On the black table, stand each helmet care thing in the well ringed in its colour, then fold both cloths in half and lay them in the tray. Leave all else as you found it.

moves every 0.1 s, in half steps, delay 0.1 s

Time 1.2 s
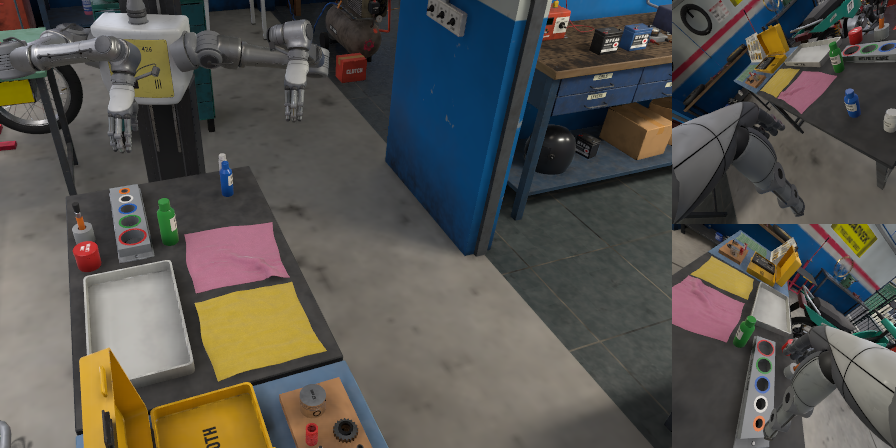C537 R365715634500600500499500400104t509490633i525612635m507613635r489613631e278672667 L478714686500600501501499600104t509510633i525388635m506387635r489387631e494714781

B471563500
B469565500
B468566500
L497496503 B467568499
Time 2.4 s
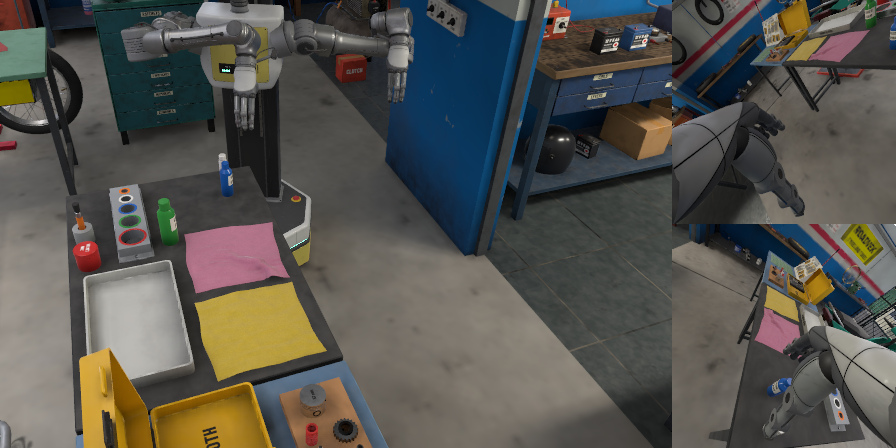C537 R447715672500600500499500400104t509490633i525612635m507613635r489613631e360672705 L561714723500600501502499600104t509510633i525388635m506387635r489387631e576714818

B475552500
B478547500
B480542500
B483537500
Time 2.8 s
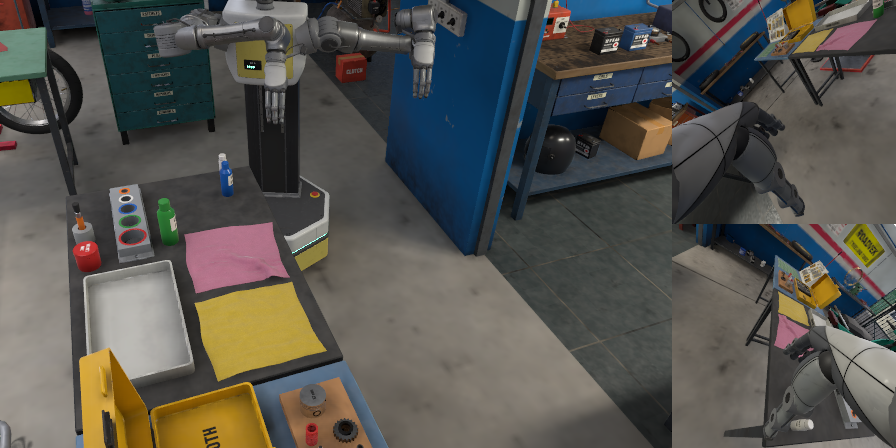C537 R467715681500600500499500400104t509490633i525612635m507613635r489613631e380672714 L581714733500600501502499600104t509510633i525388635m506387635r489387631e596714828

B485531500
B488525500
B491519500
B494513500
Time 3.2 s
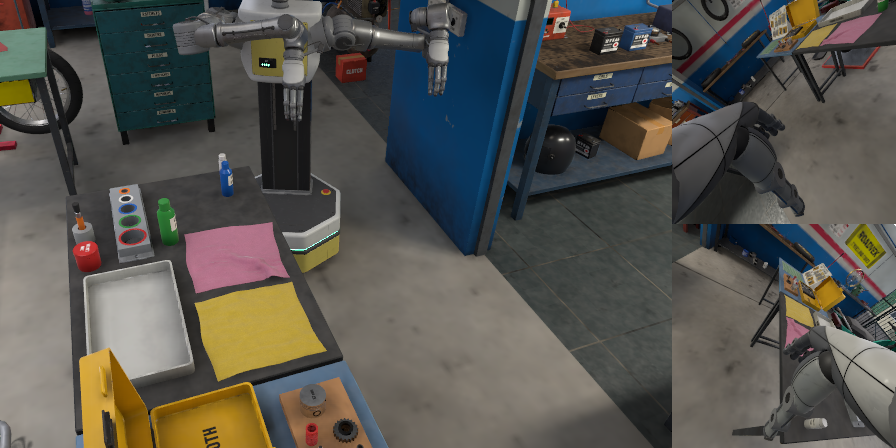C537 R478715686500600500499500400104t509490633i525612635m507613635r489613631e391672719 L592714738500600501502499600104t509510633i525388635m506387635r489387631e607714833

B497506500
B500503499
B503504497
B506508494
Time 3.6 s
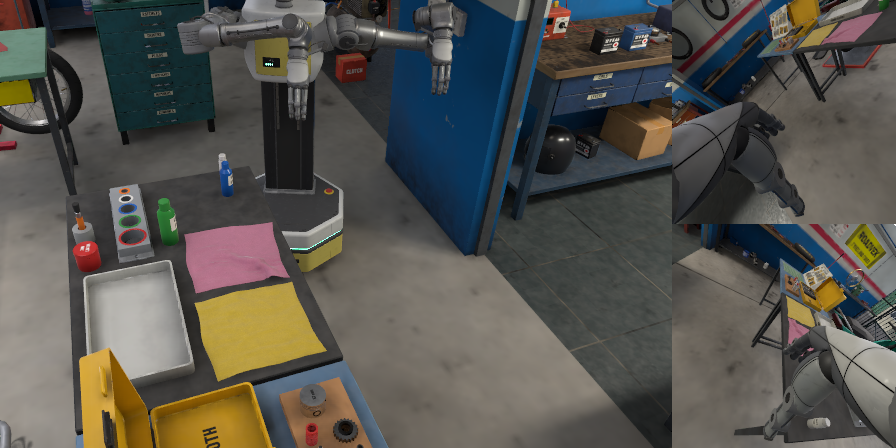C537 R480715687500600500498500400104t509490633i525612635m507613635r489613631e393672720 L593713738500600501502499600104t509510633i525388635m506387635r489387631e609714833

B509512491
B512516489
B515520486
B517524483
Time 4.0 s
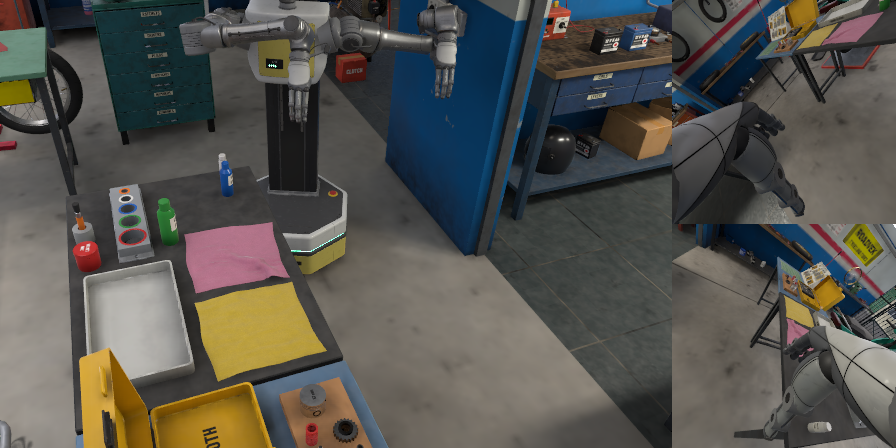C537 R482715681500600500495500400104t509490633i525612635m507613635r489613631e396672717 L597714729500600501505499600104t509510633i525388635m506387635r489387631e616714823

B520527481
B523531479
B526534476
B528537473
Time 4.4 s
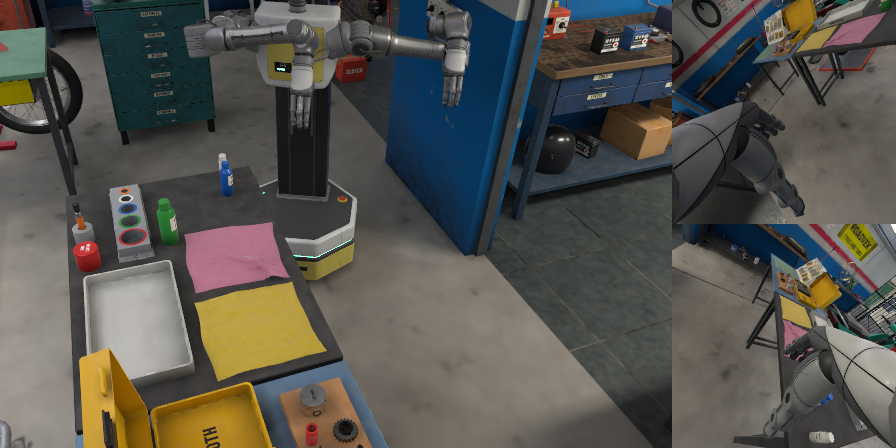C537 R484715670500600500489500401104t509490633i525612635m507613635r489613631e401672711 L602714711500600501511499599104t509510633i525388635m506387635r489387631e627714804

B531540472
B533543470
B535546468
B537549465
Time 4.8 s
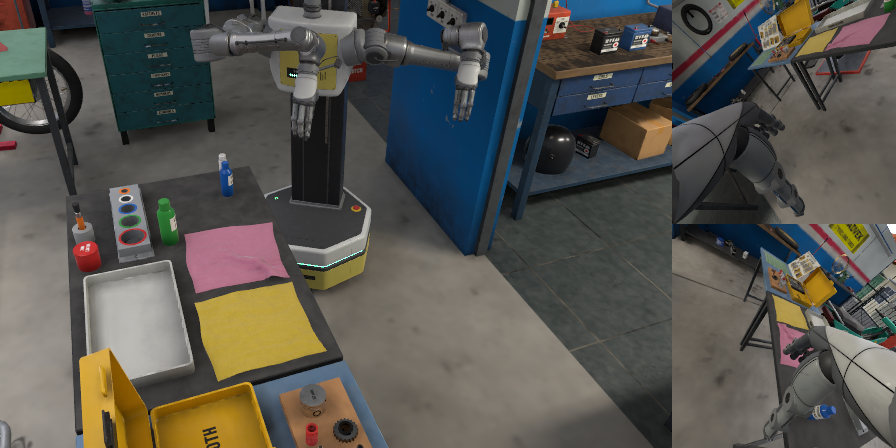C537 R487715656500600500482500402104t509490633i525612635m507613635r489613631e406672705 L607714688500600501519499598104t509510633i525388635m506387635r489387631e637714783

B539551464
B541553462
B543555461
B544556460
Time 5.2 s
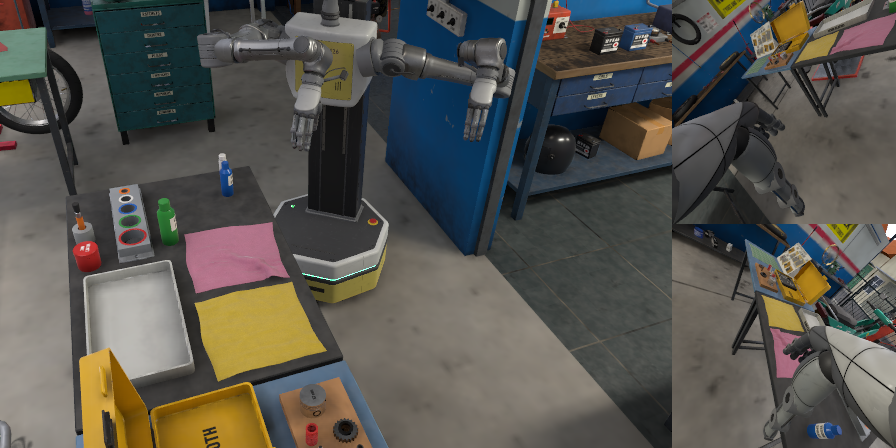C537 R489715634500600500470500405104t509490633i525612635m507613635r489613631e415672691 L612714651500600501530499595104t509510633i525388635m506387635r489387631e654714737

B545558459
B546559458
B547560457
B548561457
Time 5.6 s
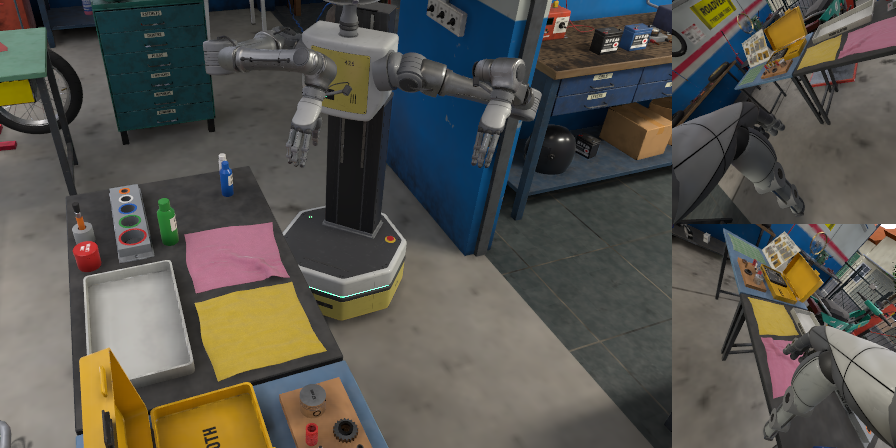C537 R488715614500600500460500408104t509490633i525612635m507613635r489613631e420672680 L613714618500600501540499591104t509510633i525388635m506387635r489387631e663714705

B548561456
B548562456
B548562456
B548562456
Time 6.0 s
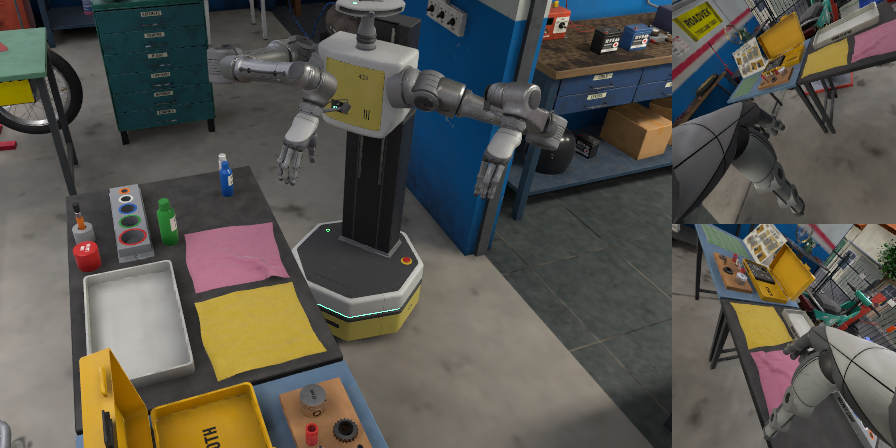C537 R484715588500600500447500415104t509490633i525612635m507613635r489613631e426672661 L608714573500600501553499585104t509510633i525388635m506387635r489387631e670714647

B548561456
B548561457
B547559458
B546558458
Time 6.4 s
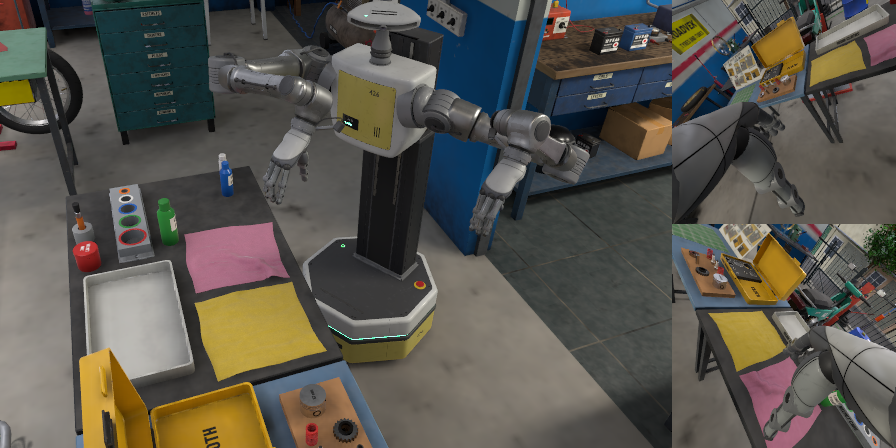C537 R477715565500600500437500422104t509490633i525612635m507613635r489613631e429672645 L598714535500600501563499577104t509510633i525388635m506387635r489387631e669714601

B544557459
B543556460
B541554462
B540552463
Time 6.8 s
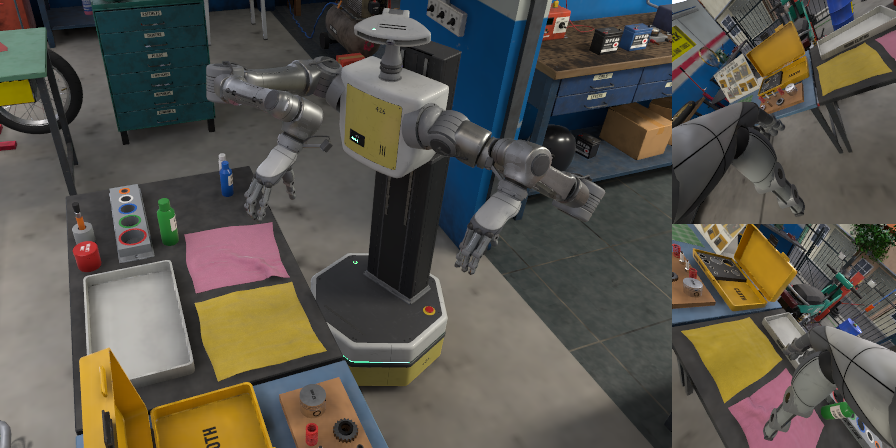C537 R468715546500600500428500430104t509490633i525612635m507613635r489613631e430672631 L585714502500600501572499569104t509510633i525388635m506387635r489387631e663714558

B538549465
B536547467
B534545469
B532542470
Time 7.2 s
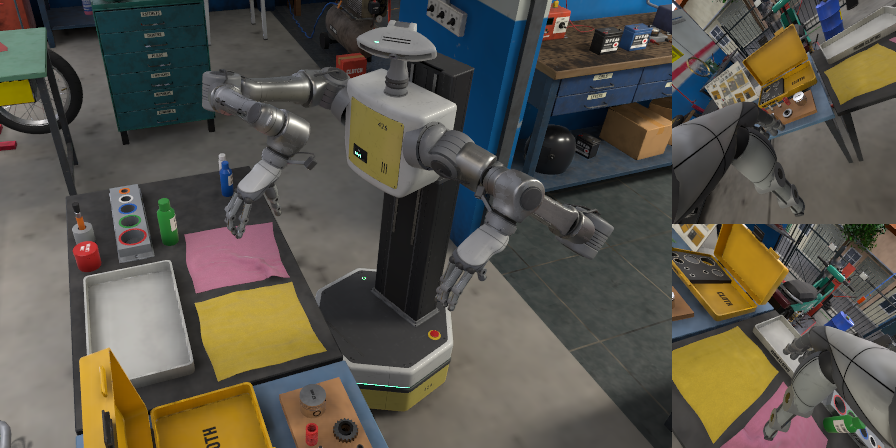C537 R460715532500600500422500437104t509490633i525612635m507613635r489613631e430672621 L573714478501600500578499563104t509510633i525388635m506387635r489387631e657714531

B530539472
B527535475
B524532478
B522529480
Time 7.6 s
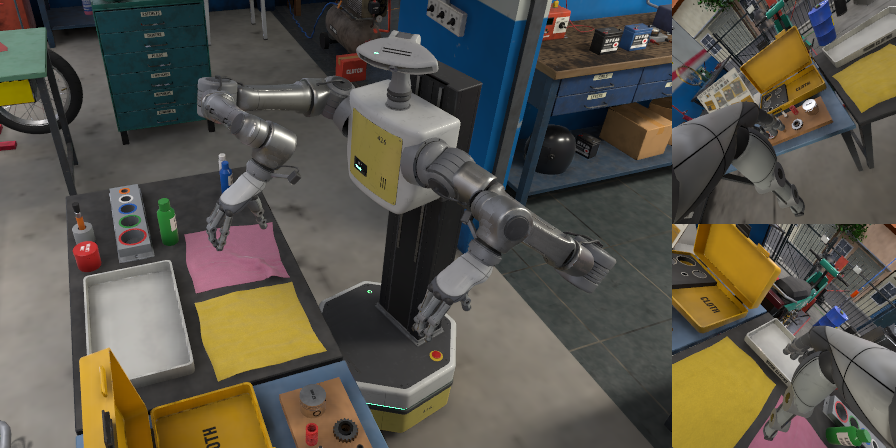C537 R451715519500600500417500444104t509490633i525612635m507613635r489613631e428672609 L558714455501600501583499556104t509510633i525388635m506387635r489387631e645714498

B519526482
B516522485
B513518487
B510514490
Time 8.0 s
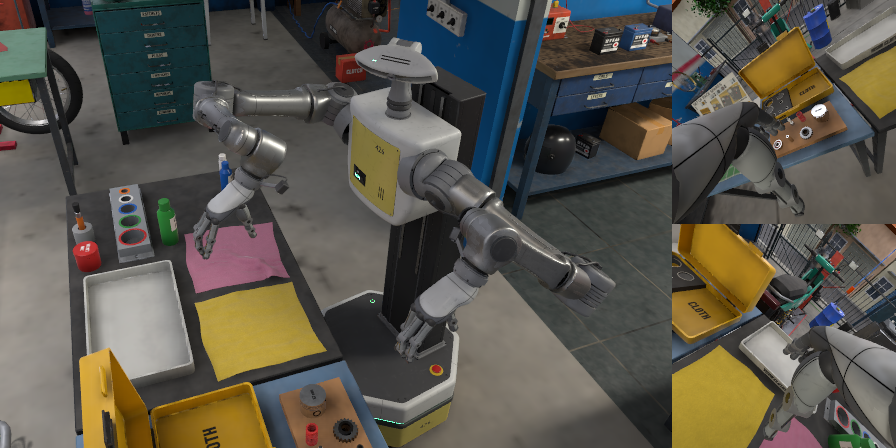C537 R446715513500600500415500447104t509490633i525612635m507613635r489613631e427672604 L551714445501600501585499553104t509510633i525388635m506387635r489387631e640714485

B507510493
B505506496
hold
hold
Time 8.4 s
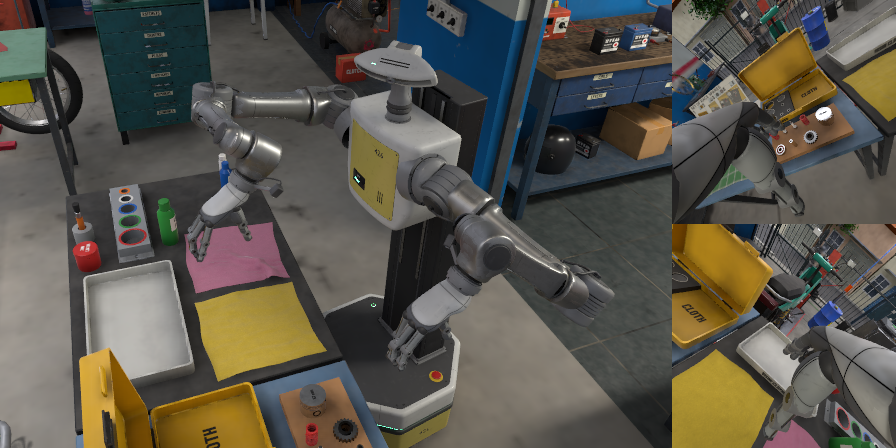C537 R444715510500600500414500449104t509490633i525612635m507613635r489613631e426672602 L547714440501600500586499551104t509510633i525388635m506387635r489387631e637714477

hold
hold
hold
R497500503
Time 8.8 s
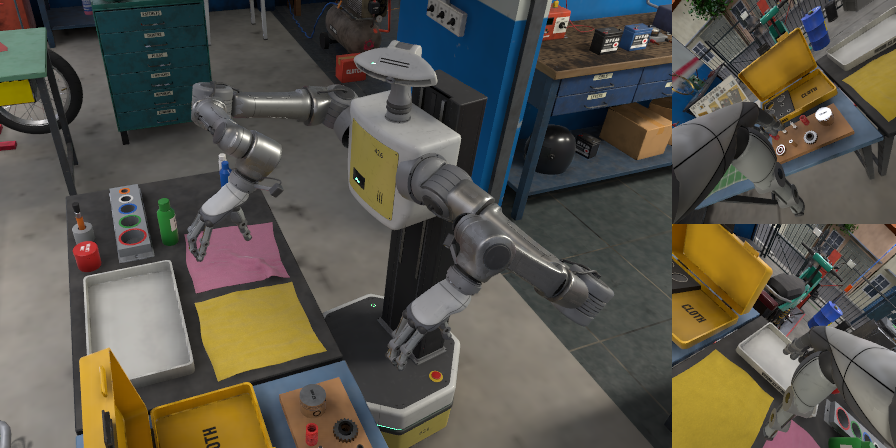C537 R444715510500600500414500449104t509490633i525612635m507613635r489613631e426672602 L547714440501600500586499551104t509510633i525388635m506387635r489387631e637714477

R477506513t501503501i500497501m500496500r500496500
R452514527500502500500t501507501i500493501m500493500r500493500
R424524538500504500500t502510500i500490500m500490500r500490500
R408530544500506500500t502510500i500490499m500490500r500490500
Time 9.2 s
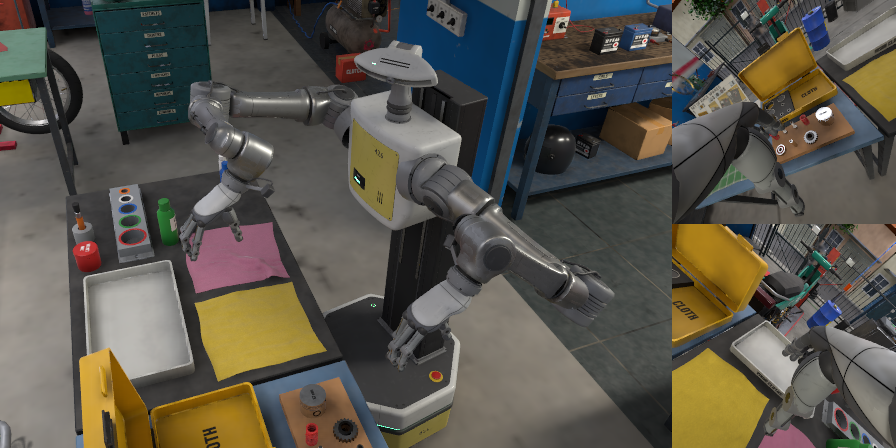C537 R435718514500600500413500450091t510497634i525604636m506605635r489606631e423674608 L547714440500600500586499551104t509510633i525388635m506387635r489387631e637714477

R402532547t501508500i500492499m500495500r500495500
R402532547499504501500t501503500i500497500m500495500r500495500
R402532547499506501500t500502500i500498500m500499500
R402532547500506500500t500510500i500494500m500496500r500497500
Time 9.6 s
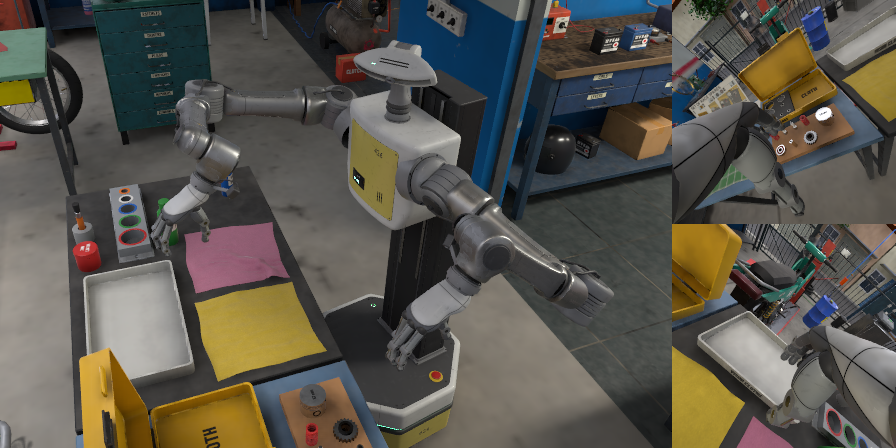C537 R414725524500600500412500453077t511504634i525597635m506598635r489598631e417679621 L547714440500600500586499551104t509510633i525388635m506387635r489387631e637714477

R401532545500504500500t500501500i500499500m500498500
R401532545500504500500t500506500i500497500m500497500
R402532547499506501500t499496500i500502500m500499500e487536543
R402530547499506501500i500502500e490530541
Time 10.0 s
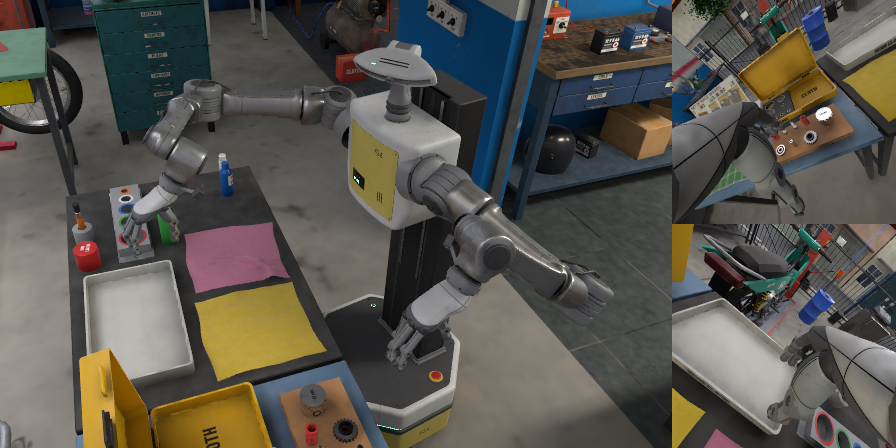C537 R396731532500600501410501456069t512509634i525594635m506596635r489597631e414683630 L547714440500600500586499551104t509510633i525388635m506387635r489387631e637714477

R401532548499506501500e492530536
R402532547e494524529
R402532547499504501500e496522525
R401532545499506501500e496524514
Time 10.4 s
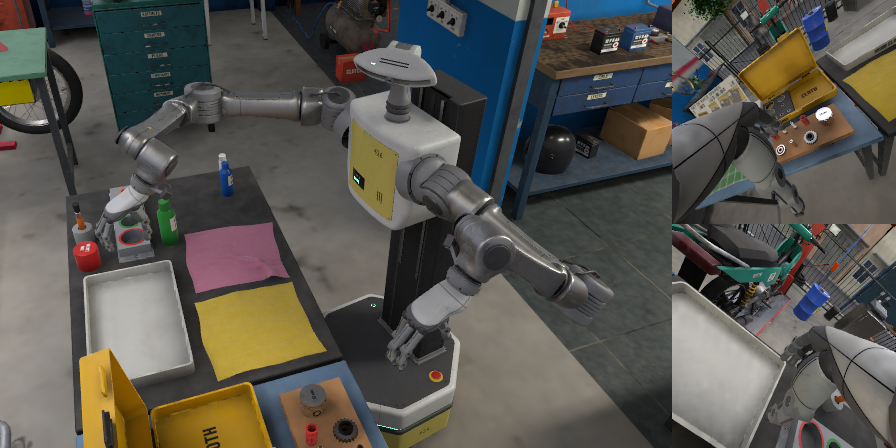C537 R375739541500600500409501458074t511506634i525596635m506596635r489597631e413689638 L547714440500600500586499551104t509510633i525388635m506387635r489387631e637714477

R402532547499506501500
R402532547499506501500
R402532547499506501500
R405530544
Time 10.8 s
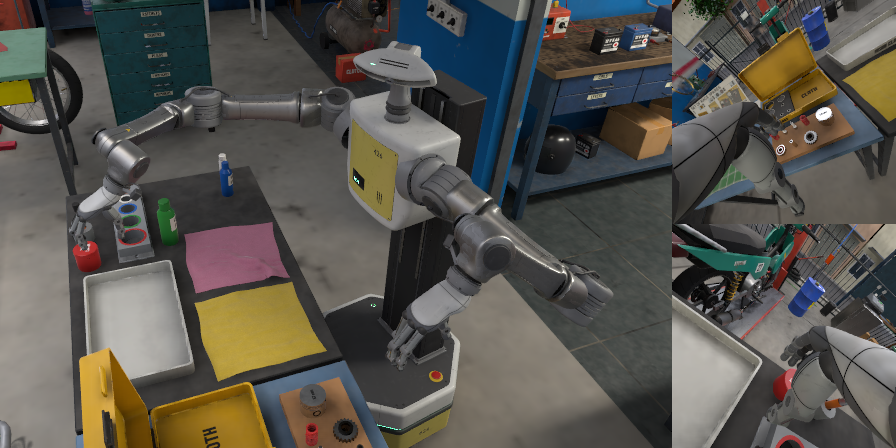C537 R352747552501600500407501463074t511506634i525596635m506596635r489597631e412695641 L547714440500600500586499551104t509510633i525388635m506387635r489387631e637714477

R423524536500504503500
R444518528
R472508514
R491500505
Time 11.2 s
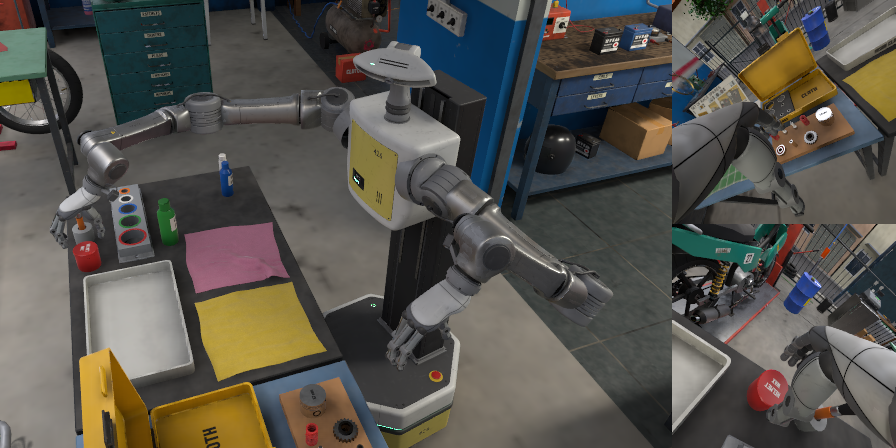C537 R340751558500600500407500464074t511506634i525596635m506596635r489597631e412698639 L547714440501600500586499551104t509510633i525388635m506387635r489387631e637714477

hold
hold
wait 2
R503496503
hold
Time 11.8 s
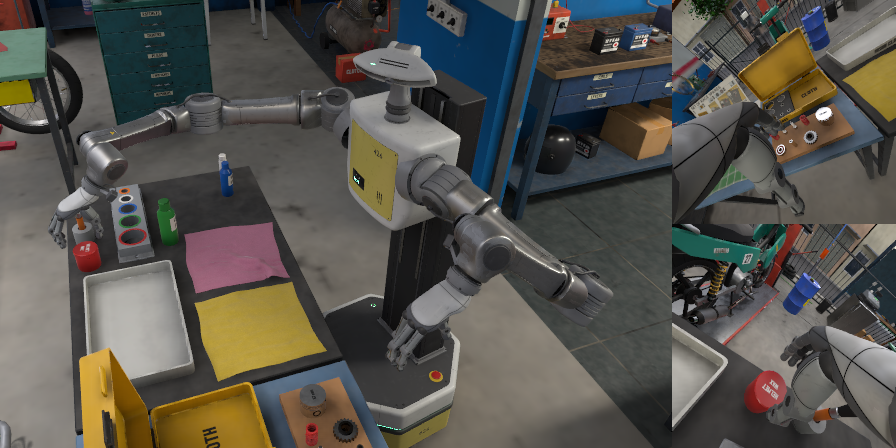C537 R339751557500600500407500464074t511506634i525596635m506596635r489597631e412698639 L547714440501600500586499551104t509510633i525388635m506387635r489387631e637714477

hold
hold
R502520506499502499500
R505540509
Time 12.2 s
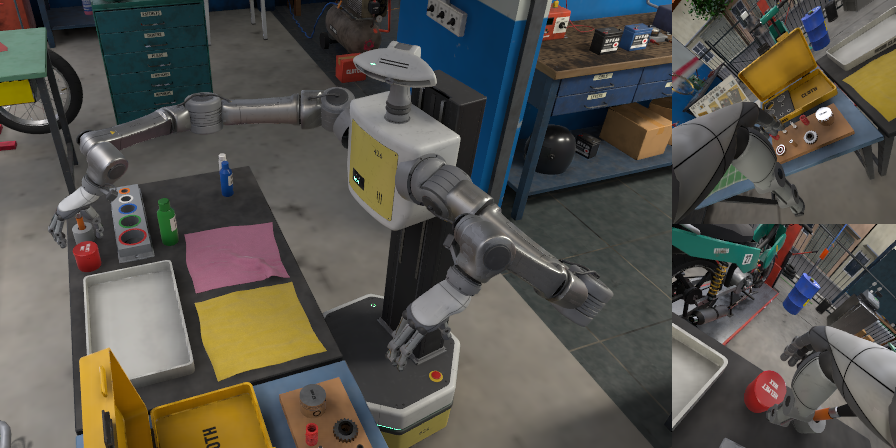C537 R339751557500600500407500464074t511506634i525596635m506596635r489597631e412698639 L547714440501600500586499551104t509510633i525388635m506387635r489387631e637714477

R504550507
R501544504500500500500
R501528504
hold
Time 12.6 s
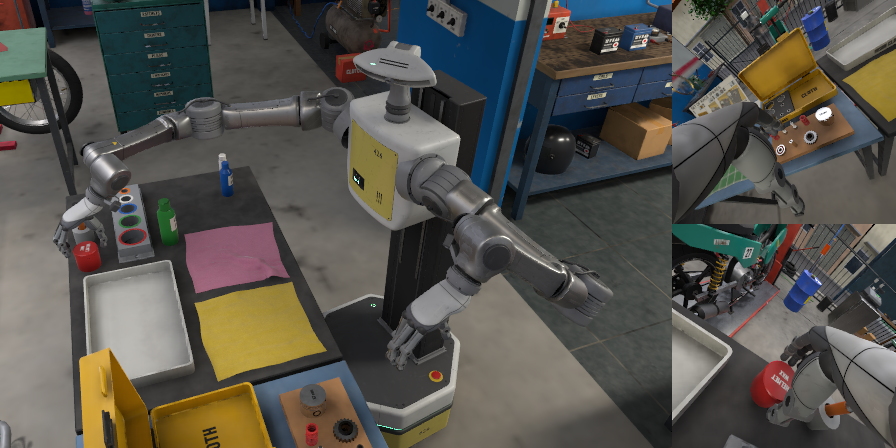C537 R340761558500600500406500465074t511506634i525596635m506596635r489597631e413703640 L547714440501600500586499551104t509510633i525388635m506387635r489387631e637714477

hold
Ri500498500m500498500r500498500
R501498501t501503500i500494500m500495500r500495500
Rt501507500i500491500m500492500r500492500
Rt502510500i500490500m500490500r500490500
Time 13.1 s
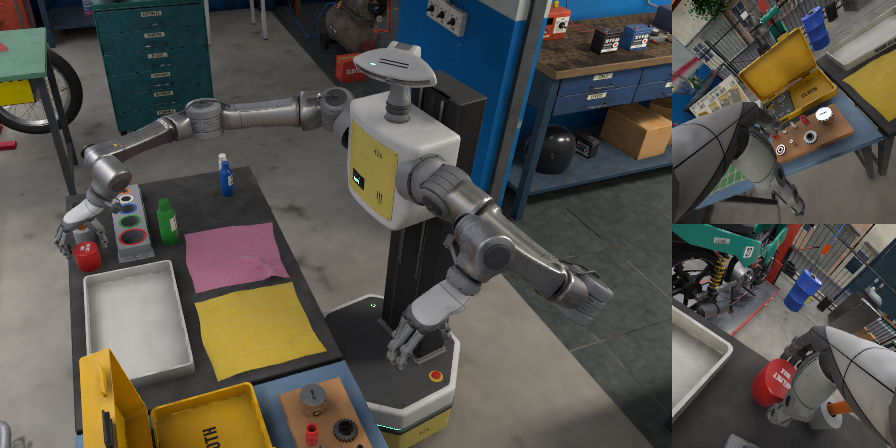C537 R340761558500600500406500465069t511507634i525592635m506592635r489593631e413703640 L547714440501600500586499551104t509510633i525388635m506387635r489387631e637714477

Rt502510500i500495500m500495500r500490500
Rt501503500i500501500m500495500r500495500
Rt500506499i500496499m500498499r500497500
Rt501515498i499490499m500495499
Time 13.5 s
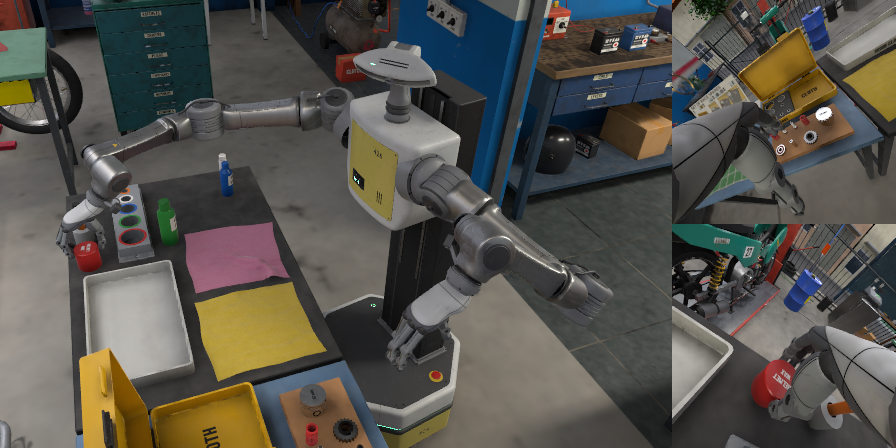C537 R340761558500600500406500465058t512513634i525588635m506587636r489583631e413703640 L547714440501600500586499551104t509510633i525388635m506387635r489387631e637714477

Rt501523496i499486498m500493498
Rt501522497i499487499
Rt501523496i499484498m500490498r500497500
Rt501523496
